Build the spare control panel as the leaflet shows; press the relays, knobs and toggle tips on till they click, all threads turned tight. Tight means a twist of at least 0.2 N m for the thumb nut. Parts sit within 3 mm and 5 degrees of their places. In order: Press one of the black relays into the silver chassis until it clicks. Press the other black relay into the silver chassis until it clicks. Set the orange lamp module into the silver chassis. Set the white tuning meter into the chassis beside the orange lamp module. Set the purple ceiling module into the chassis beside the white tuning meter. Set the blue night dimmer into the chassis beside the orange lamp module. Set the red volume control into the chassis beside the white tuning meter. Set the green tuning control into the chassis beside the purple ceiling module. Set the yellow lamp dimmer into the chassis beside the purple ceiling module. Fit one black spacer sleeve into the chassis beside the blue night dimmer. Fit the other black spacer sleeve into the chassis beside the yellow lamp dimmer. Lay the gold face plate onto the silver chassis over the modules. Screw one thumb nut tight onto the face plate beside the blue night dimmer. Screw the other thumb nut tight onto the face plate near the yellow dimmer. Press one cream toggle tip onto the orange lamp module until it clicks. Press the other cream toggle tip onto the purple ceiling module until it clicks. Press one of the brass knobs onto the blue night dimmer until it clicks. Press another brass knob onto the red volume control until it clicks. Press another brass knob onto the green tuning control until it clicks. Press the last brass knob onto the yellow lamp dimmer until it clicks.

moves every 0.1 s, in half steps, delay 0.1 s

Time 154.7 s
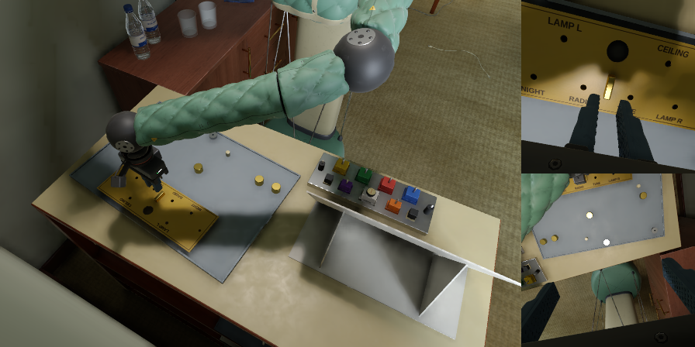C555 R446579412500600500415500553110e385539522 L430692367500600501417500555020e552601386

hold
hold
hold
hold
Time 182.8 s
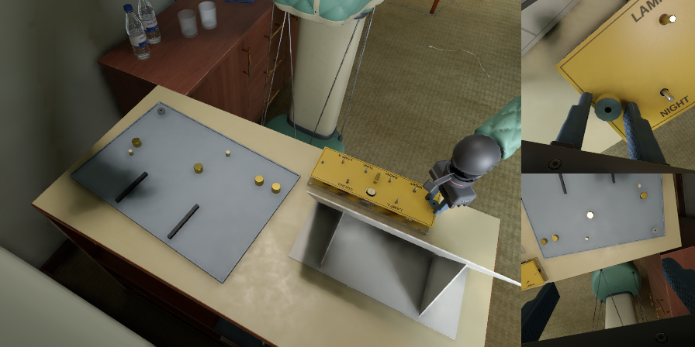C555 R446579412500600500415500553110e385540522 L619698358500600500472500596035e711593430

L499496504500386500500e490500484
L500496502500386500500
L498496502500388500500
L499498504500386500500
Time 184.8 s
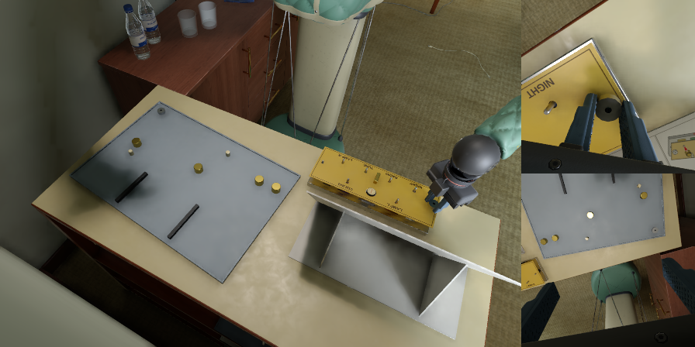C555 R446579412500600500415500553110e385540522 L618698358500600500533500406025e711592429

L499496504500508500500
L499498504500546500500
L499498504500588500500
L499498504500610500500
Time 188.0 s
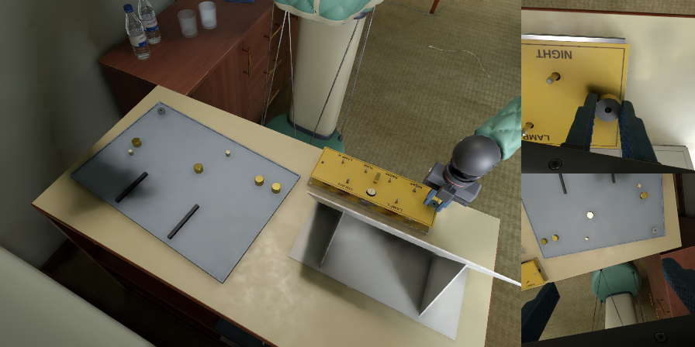C555 R446579412500600500415500553110e385540522 L618698358500600500576500435024e711593429

hold
L499498504500500500511
hold
hold
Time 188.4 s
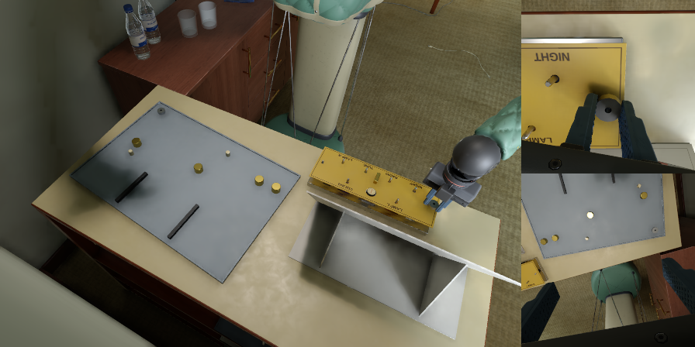C555 R446579412500600500415500553110e385540522 L618698358500600500575500434024e711593429

hold
L500496502498490500500
L500494502498454500500
L500494502500412500500
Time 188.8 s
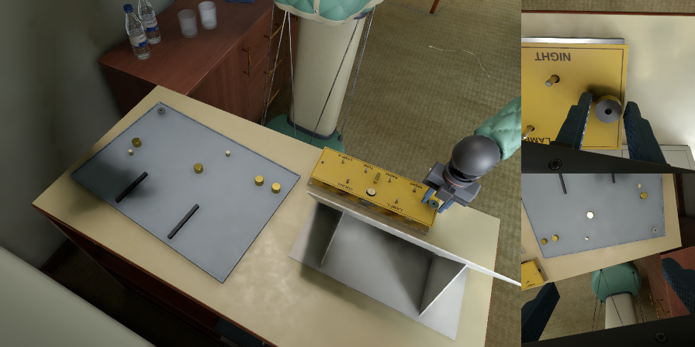C555 R446579412500600500415500553110e385540522 L619698358500600500579500439035e711593430

L500496502500392500500
L500498502500386500500
L500496502500388500500
L500496502500386500500
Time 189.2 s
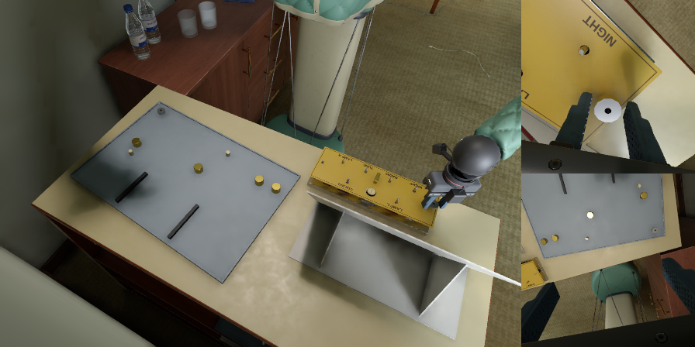C555 R446579412500600500415500553110e385540522 L619698358500600500598500522035e711593430

L499496504500388500500
L499496504500388500500
L499496504500388500500
L500496502500388500500
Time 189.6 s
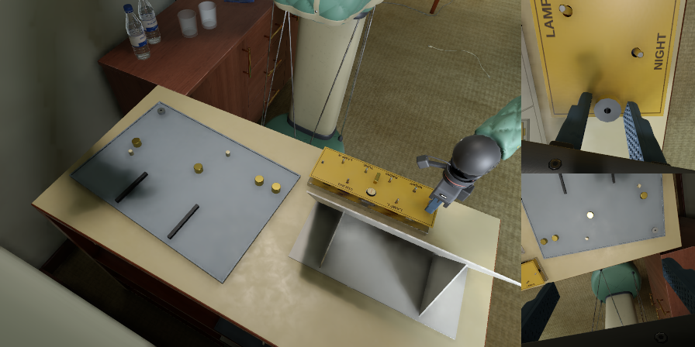C555 R446579412500600500415500553110e385540522 L619698358500600500550500586035e711593430

L500496502500388500500
L500496502500386500500
L499496504500386500500
L499496504500386500500
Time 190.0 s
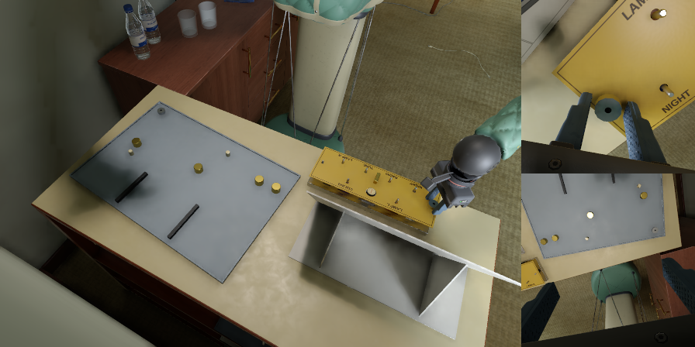C555 R446579412500600500415500553110e385540522 L619698358500600500471500596035e711593430

L499496504500388500500
L500496502500386500500
L500496502500386500500
L500498502500386500500
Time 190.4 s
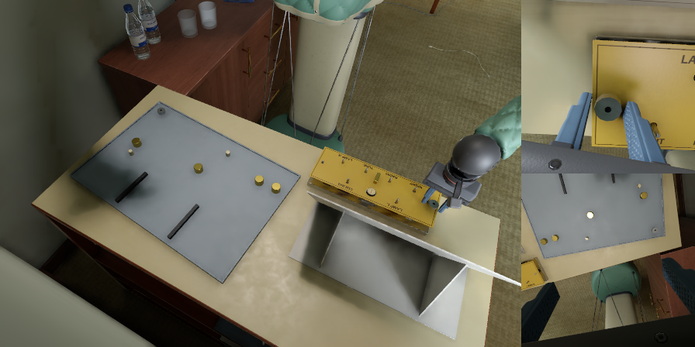C555 R446579412500600500415500553110e385540522 L619698358500600500410500544035e711593430

L499498504500388500500
L499496504500388500500e490502484
L500496502500388500500
L498494502500386500500
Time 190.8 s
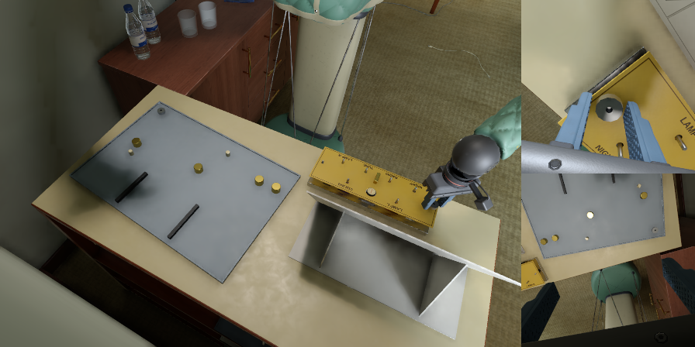C555 R446579412500600500415500553110e385539522 L619698358500600500406500465035e711593430

L499498504500386500500
L500496502500388500500
L500496502500388500500
L499496504500386500500
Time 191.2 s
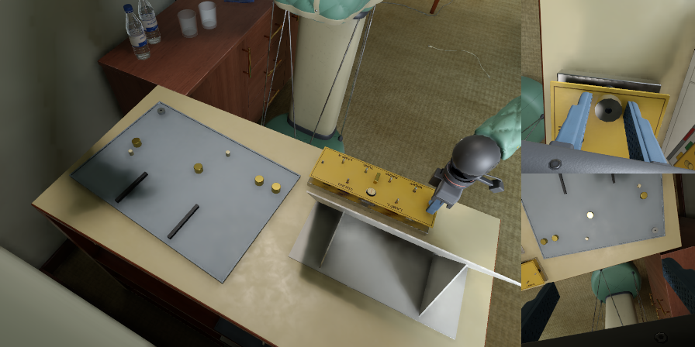C555 R446579412500600500415500553110e385539522 L619698358500600500463500407035e711593430

L500496502498388500500
L500496502498396500500
L497496504500434500500
L497496504500474500500
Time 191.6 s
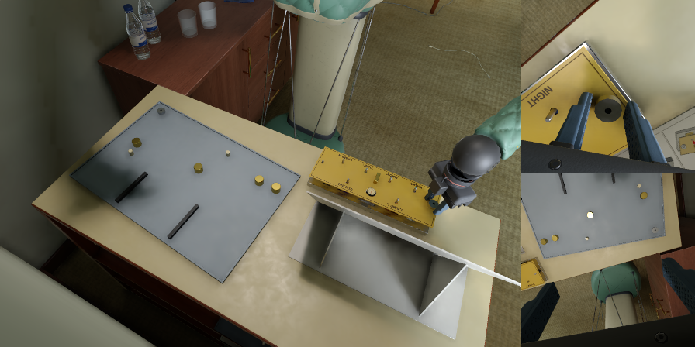C555 R446579412500600500415500553110e385539522 L619698358500600500531500405035e711593430

L500496502
L500496502500500500465
L500496502
hold
hold
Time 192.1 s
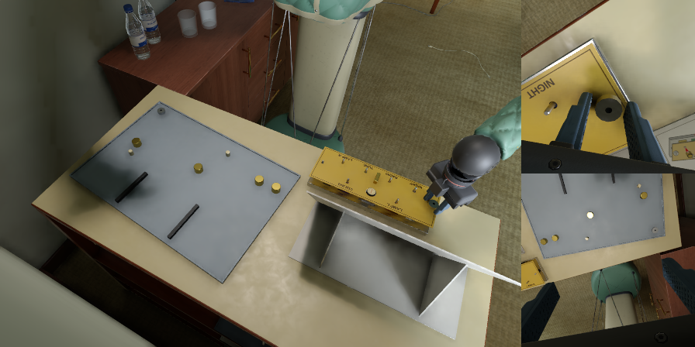C555 R446579412500600500415500553110e385539522 L618698358500600500533500406031e711593430

hold
hold
L499496504500508500500
L499498504500546500500
L499498504500588500500
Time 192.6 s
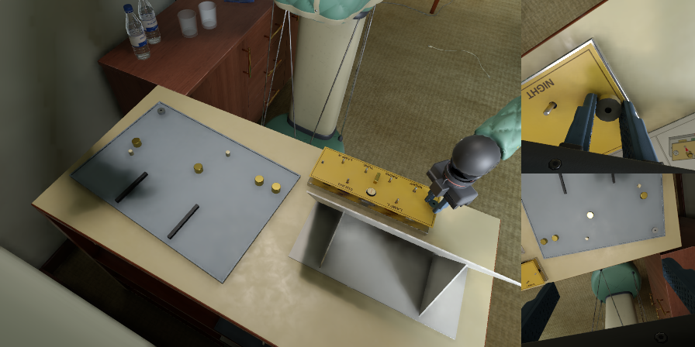C555 R446579412500600500415500553110e385539522 L618698358500600500528500404025e711593430

L499498504500610500500
L499498504500614500500
L499498504500614500500
L499498504500612500500
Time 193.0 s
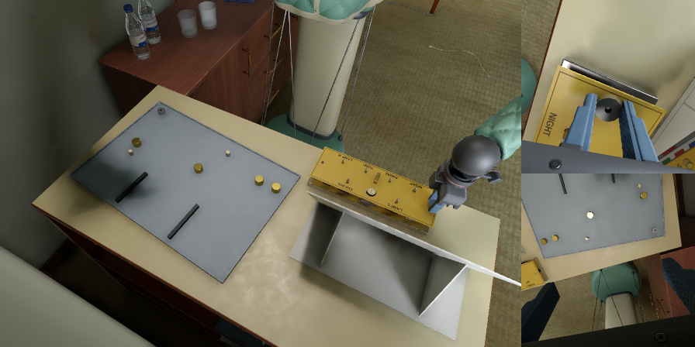C555 R446579412500600500415500553110e385539522 L618698358500600500461500408025e711593430

L499498504500614500500
L499498504500614500500
L499498504500614500500
Re506504485 L499498504500612500500e492500489
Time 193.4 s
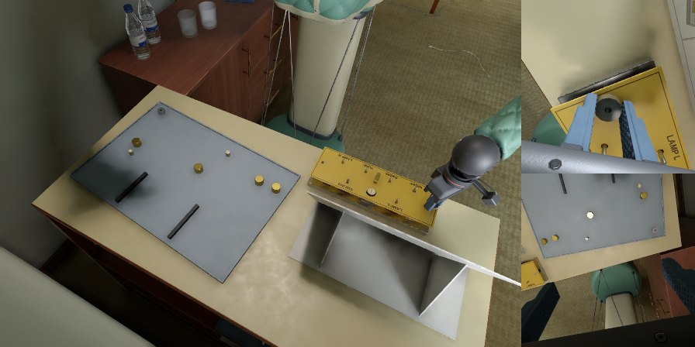C555 R446579412500600500415500553110e385539522 L619698358500600500406500466025e711593430

L499498504500616500500
L499498504500628500500
L499498504500632500500
L499498504500620500500
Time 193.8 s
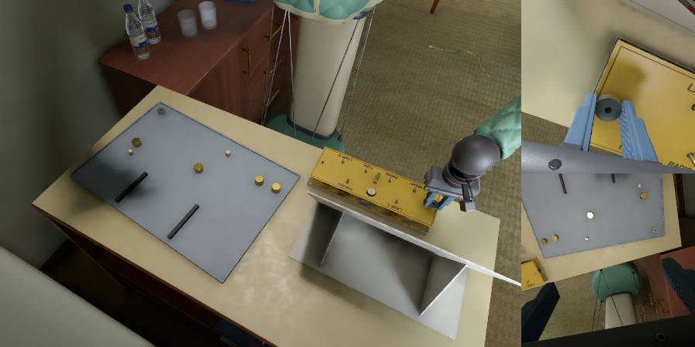C555 R446579412500600500415500553110e385539522 L619698358500600500416500554025e711593430

L499498504500612500500
L499498504500612500500
L499498504500612500500
L499498504500612500500
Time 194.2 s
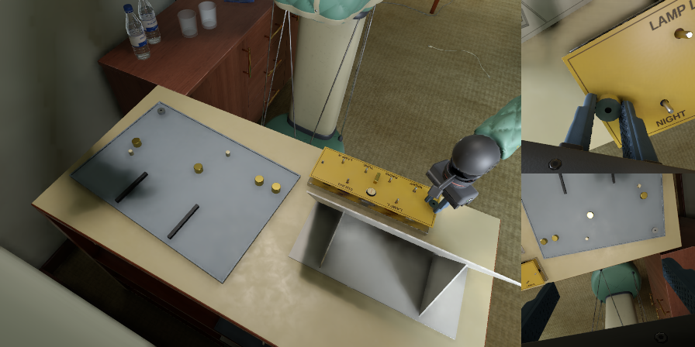C555 R446579412500600500415500553110e385539522 L619698358500600500482500598025e711593430

L499498504500614500500
L499498504500612500500
L499498504500614500500
L499498504500612500500
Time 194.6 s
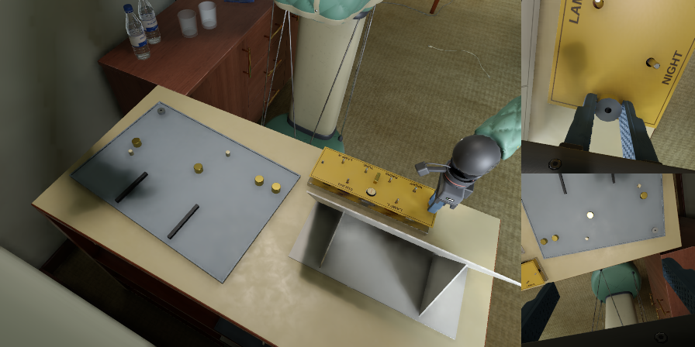C555 R446579412500600500415500553110e385539522 L619698358500600500561500579025e711593430

L499498504500612500500
L499498504500612500500
L499498504500612500500
L499498504500612500500
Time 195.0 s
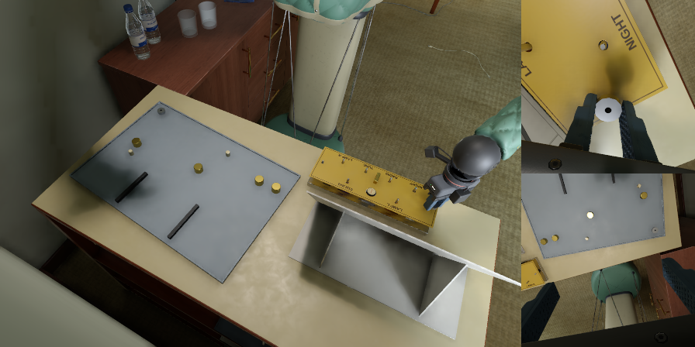C555 R446579412500600500415500553110e385539522 L619698358500600500600500510025e711593430

L499498504500614500500
L499498504500604500500
L499498504498568500500
hold
